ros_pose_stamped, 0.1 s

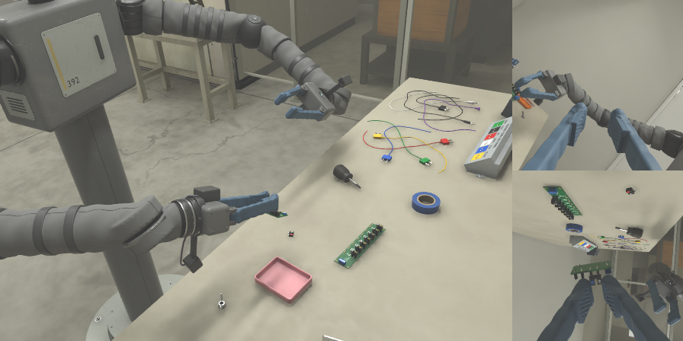R 686 -134 986, 39 86 -32, -91 32 -25, 11. L 602 130 1055, -10 -94 33, -77 28 57, 27. Camera 1027 -683 1490, -46 70 -55, 87 49 -9
right_pose: {position: {x: 0.6859, y: -0.1339, z: 0.9864}, orientation: {x: -0.527, y: 0.617, z: 0.247, w: 0.530}}
right_gripper: {position: 0.0113}
left_pose: {position: {x: 0.6020, y: 0.1299, z: 1.0548}, orientation: {x: 0.502, y: -0.285, z: 0.326, w: 0.748}}
left_gripper: {position: 0.0265}

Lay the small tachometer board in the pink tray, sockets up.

right_pose: {position: {x: 0.7160, y: -0.1680, z: 0.9325}, orientation: {x: -0.424, y: 0.694, z: 0.253, w: 0.524}}
right_gripper: {position: 0.0000}
left_pose: {position: {x: 0.6021, y: 0.1298, z: 1.0548}, orientation: {x: 0.503, y: -0.285, z: 0.326, w: 0.748}}
